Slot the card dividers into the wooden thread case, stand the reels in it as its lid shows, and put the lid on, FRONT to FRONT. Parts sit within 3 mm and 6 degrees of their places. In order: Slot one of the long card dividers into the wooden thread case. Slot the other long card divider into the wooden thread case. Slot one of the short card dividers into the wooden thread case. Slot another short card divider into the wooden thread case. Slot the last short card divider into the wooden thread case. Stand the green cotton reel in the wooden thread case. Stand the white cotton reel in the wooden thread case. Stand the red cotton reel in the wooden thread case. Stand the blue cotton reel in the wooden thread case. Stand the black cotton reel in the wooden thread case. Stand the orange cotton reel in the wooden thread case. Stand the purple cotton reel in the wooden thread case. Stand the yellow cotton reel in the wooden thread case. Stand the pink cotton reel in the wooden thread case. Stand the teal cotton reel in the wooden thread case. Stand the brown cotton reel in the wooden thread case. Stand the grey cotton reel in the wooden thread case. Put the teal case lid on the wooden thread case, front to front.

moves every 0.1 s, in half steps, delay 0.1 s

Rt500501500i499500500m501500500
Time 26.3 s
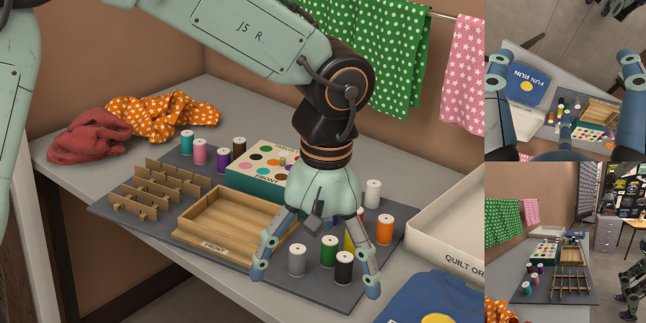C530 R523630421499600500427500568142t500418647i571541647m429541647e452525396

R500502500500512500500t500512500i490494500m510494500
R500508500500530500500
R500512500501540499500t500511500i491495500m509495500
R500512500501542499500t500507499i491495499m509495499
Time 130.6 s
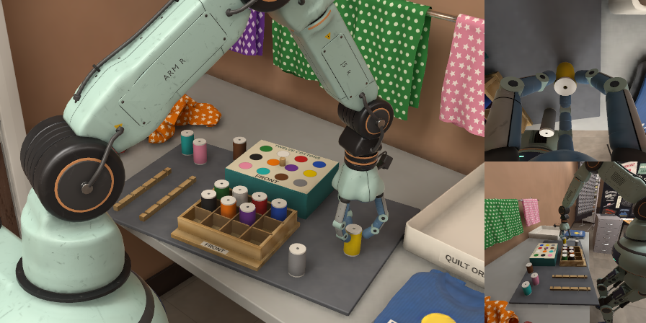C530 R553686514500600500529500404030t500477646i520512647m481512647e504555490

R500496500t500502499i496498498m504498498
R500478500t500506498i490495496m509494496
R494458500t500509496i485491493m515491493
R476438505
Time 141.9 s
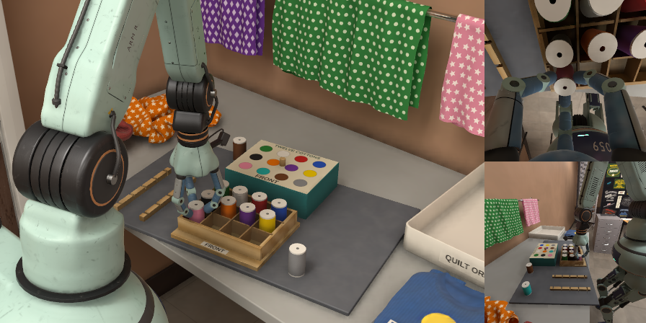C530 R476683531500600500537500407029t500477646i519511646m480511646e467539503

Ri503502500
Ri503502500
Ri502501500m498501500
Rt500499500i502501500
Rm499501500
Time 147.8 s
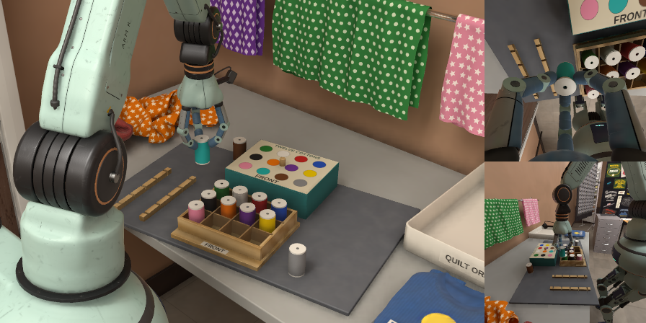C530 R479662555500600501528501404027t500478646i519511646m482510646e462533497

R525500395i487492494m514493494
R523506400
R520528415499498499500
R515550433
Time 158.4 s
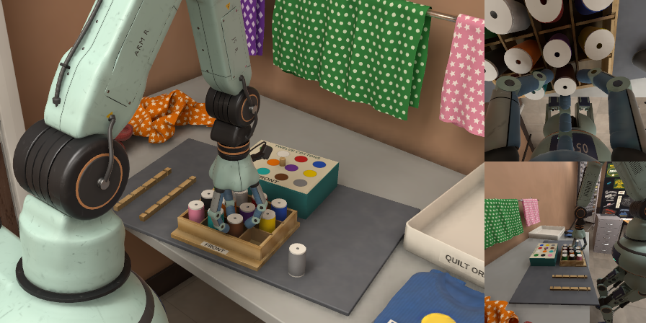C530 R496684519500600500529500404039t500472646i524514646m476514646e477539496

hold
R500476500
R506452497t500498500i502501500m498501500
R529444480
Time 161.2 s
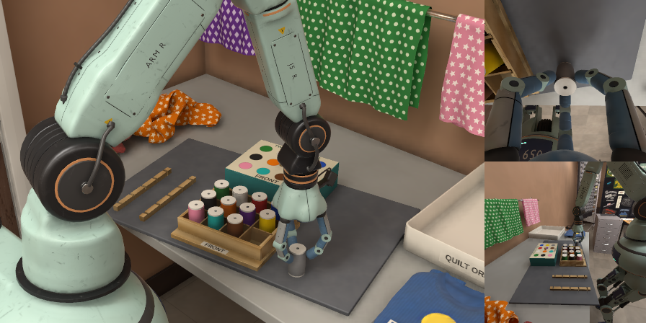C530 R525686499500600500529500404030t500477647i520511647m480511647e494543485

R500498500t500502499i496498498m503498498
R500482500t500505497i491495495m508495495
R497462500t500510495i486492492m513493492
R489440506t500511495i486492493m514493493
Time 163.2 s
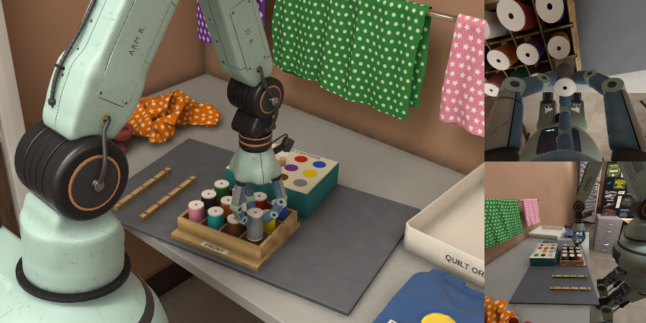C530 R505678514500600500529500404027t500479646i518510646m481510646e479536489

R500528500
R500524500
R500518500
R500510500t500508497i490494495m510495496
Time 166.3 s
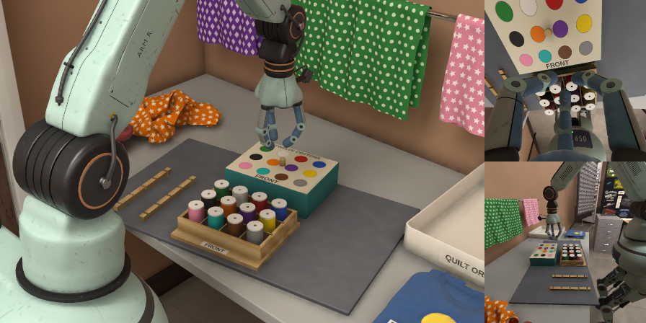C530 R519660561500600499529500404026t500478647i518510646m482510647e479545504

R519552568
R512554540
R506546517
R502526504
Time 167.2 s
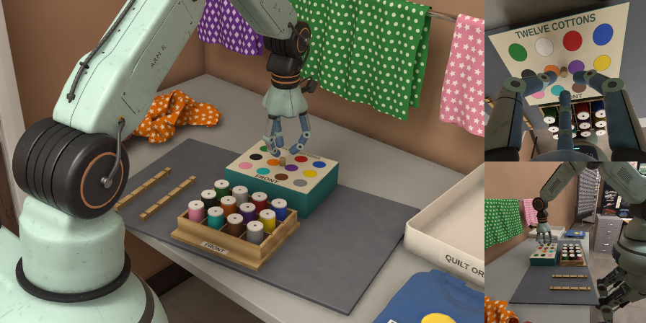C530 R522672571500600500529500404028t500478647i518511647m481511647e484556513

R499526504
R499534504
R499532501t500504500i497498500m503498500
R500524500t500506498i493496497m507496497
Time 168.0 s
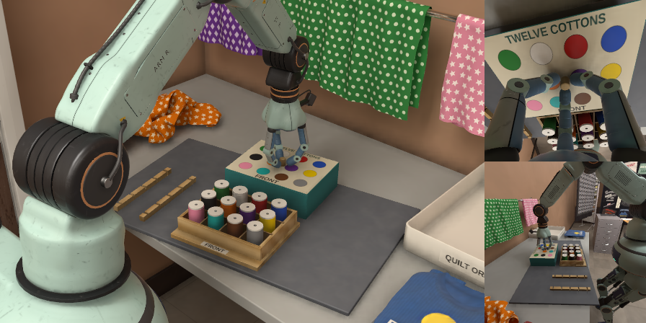C530 R522680571500600500529500404013t500485645i512507645m488507645e485561516

Rt500509496i488493494m512493494
Rt500518491i479488486m521488486
R500500500t500517490i479488485m521488485
Rt500516491
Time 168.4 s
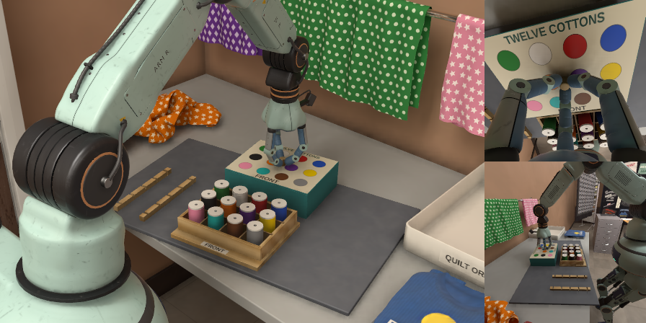C530 R522680571500600500529500404008t500487645i510506644m490506644e485561516

Ri480488486
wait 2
R500482500
R499462499
R498440496
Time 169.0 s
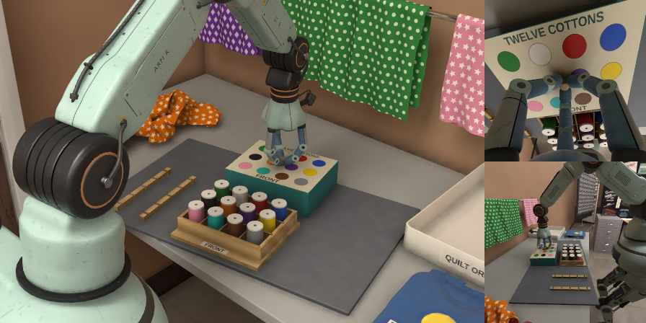C530 R522677571500600500529500404008t500487644i510506644m491506644e485558515

R495426490
R486422479
R477424466499502501500
R468438449
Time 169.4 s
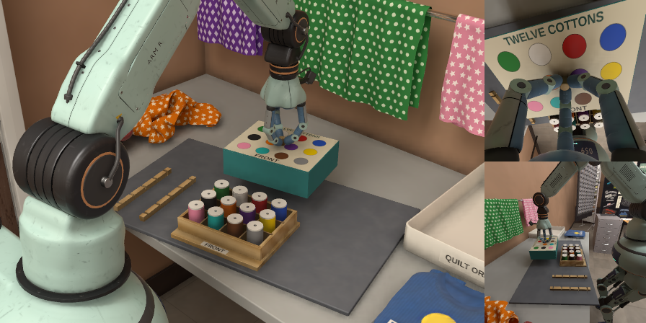C530 R519662568500600500529500404008t500487644i510506644m491506644e480548507

R461456435
R457474428
R455486427500502500500
R452494424
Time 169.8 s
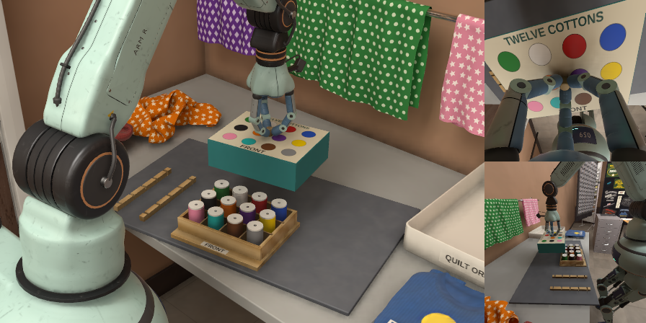C530 R511654554500600500528500404008t500487644i510506644m491506644e472536495

R452500424
R454508426
R456518430497502500500
R468540449
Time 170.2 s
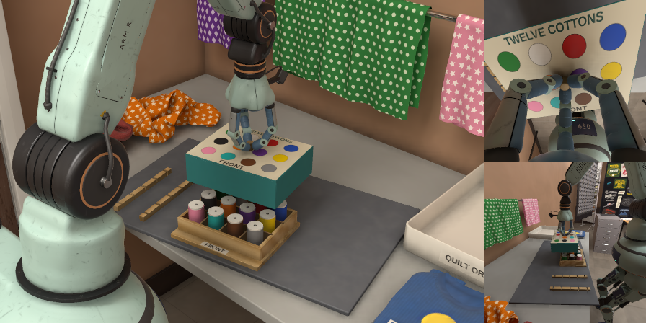C530 R501655538500600501527501404008t500487644i510506644m491506644e466529486

R482556473
R494556489
R500542497m519488486
R500522500
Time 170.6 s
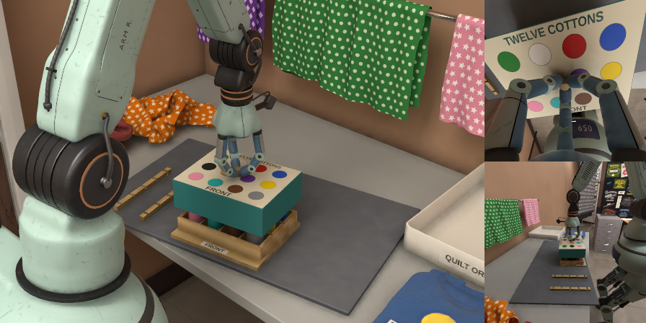C530 R497665532500600500526500404008t500487644i510506644m491506644e469532490

hold
hold
hold
R500500500
R500504500503500500500
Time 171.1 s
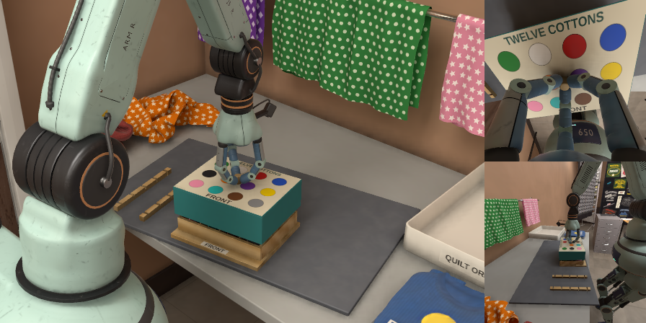C530 R497667532500600500526500404008t500487644i510506644m491506644e470533491

R500508497
R500510497503500500500
R500510500
R501510501
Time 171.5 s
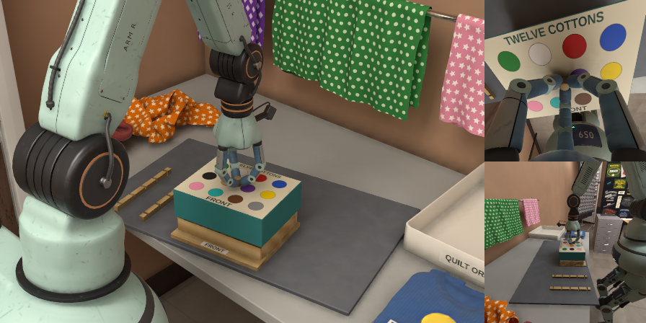C530 R497669532500600502526502404008t500487644i510506644m491506644e471534492

R501510501
R500510500
R499510499
R500510500
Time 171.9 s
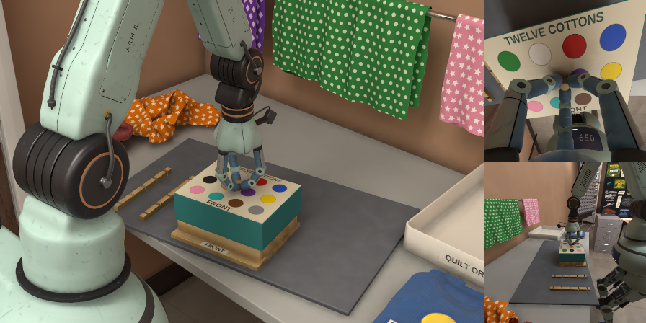C530 R497671532500600502526502404008t500487644i510506644m491506644e472535493

R500510500
R500510500
R500508500
R500508500
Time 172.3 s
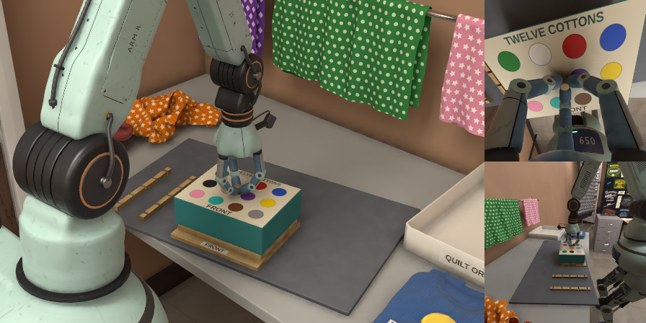C530 R497674532500600502526502404008t500487644i510506644m491506644e473536495

R500510500
R500510500
R500510500
R500508500
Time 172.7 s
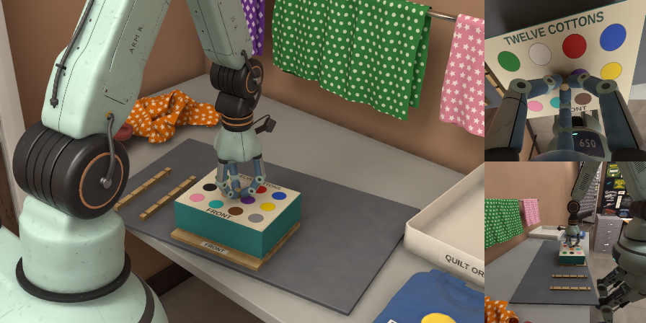C530 R497676532500600502526502404008t500487644i510506644m491506644e474537496

R500508500
R500506500
hold
R500500500
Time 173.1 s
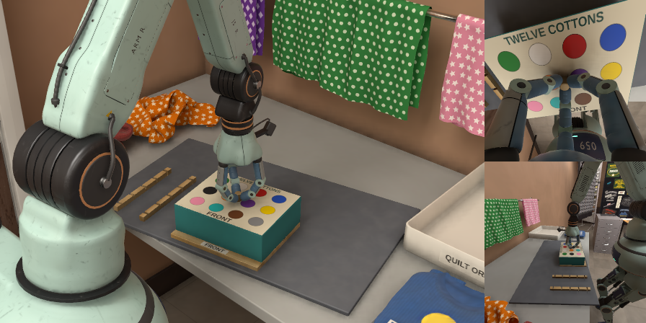C530 R497677532500600502526502404008t500487645i510506644m490506644e474538497

hold
Ri481489487m518488487
Rt500508496i491494494m509494494
Rt500499500i500500501m500500501
Rt500498500i502501500m498501500
Rt500496500i503502500m496502500
Rt500493500i507504500m493504500
Rt500492501i508505501m491505501
Ri507504502m493504502
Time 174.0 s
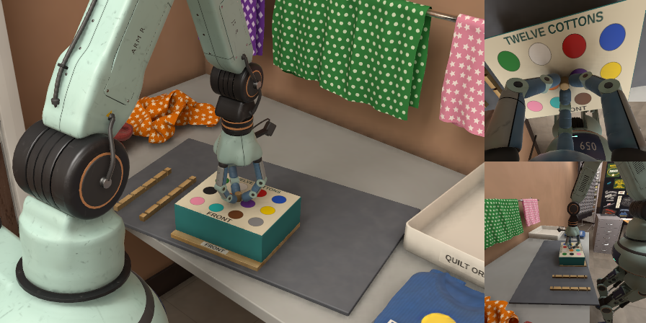C530 R497677532500600502526502404020t500481645i515508644m485508644e474538497

Rt500497501
Rt500499501
hold
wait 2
R500478500t500492500i507504500m493504500
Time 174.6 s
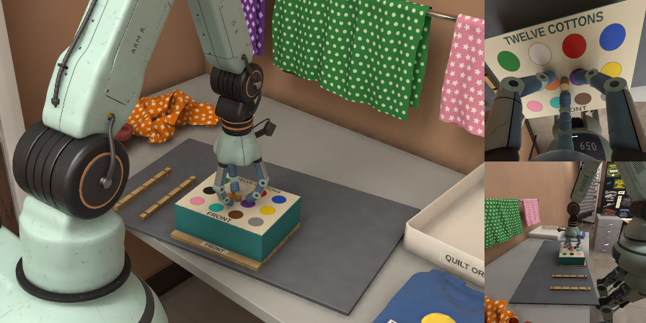C530 R497677532500600502526502404031t500476646i520511646m480511646e474538497

R499452499t500481500i518510501m482510501
R496426496t500470500i527516500m473516500
R491410489499502501500t500464500i533519500m467519500
R483408477t500462500i535520500m465520500
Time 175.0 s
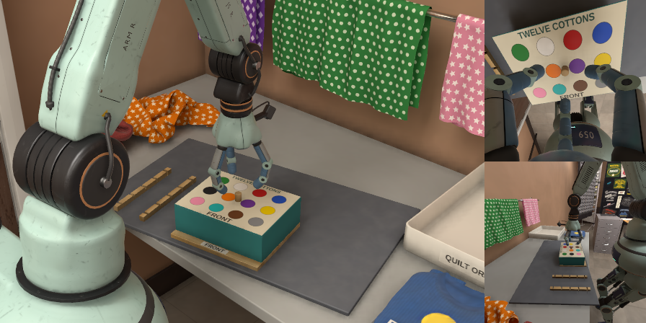C530 R496663531500600502526502403086t500448647i544525647m456525647e467530487

R477416466497500500500t500473500i527516499m473516499
R477436469t500485500
R482456475t500492499
R489480485t500495499m498501500
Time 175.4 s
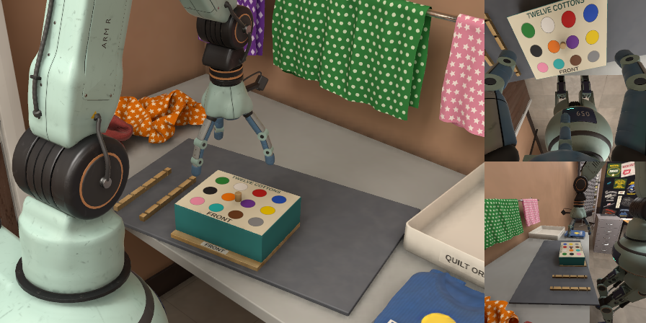C530 R492648525500600501526501403142t500420647i570541647m430541646e458523473

Rt500497499
R500500500499500501500t500501500
Rt500501500
hold
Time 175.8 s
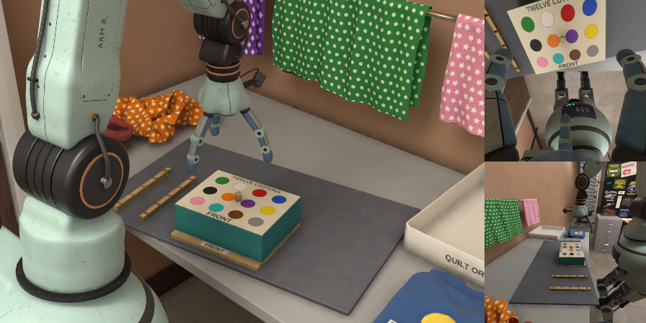C530 R491647524500600500526500403142t500418646i570541646m429541647e457523473

hold
hold
hold
hold
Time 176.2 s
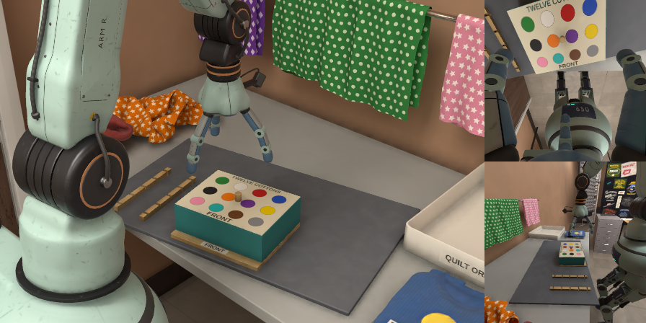C530 R491647524500600500526500403142t500418646i570541646m429541647e457523473

hold
hold
hold
hold
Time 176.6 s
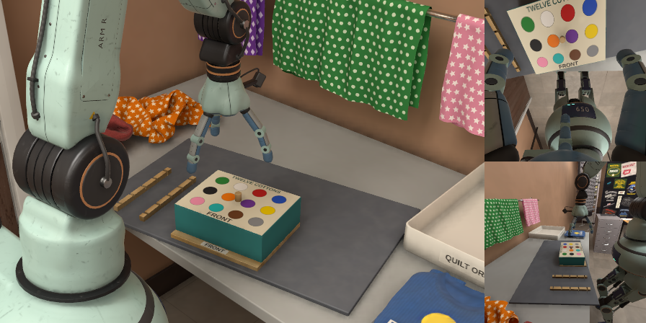C530 R491647524500600500526500403142t500418646i570541646m429541647e457523473

done
